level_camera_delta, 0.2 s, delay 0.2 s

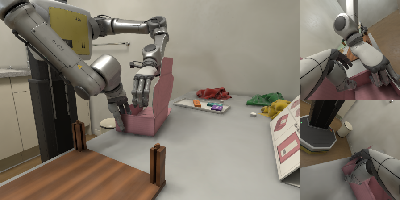R -103 249 602, 26 96 -8, -7 11 99, 35, tips 16 36 136, 28 114 133, 6 60 131, -13 52 120. L -34 160 597, -4 97 -25, 17 25 95, 49, tips 13 -18 134, 25 -84 135, 7 -83 135, -11 -80 132. Base. Camera 1037, 0 24 97, 100 -1 0

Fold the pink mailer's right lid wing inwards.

R500500501500500500499t500500500i499499500m500501501r500500500 L503484533508484501503t500501500i500499500m500498500r500495499 B500500500
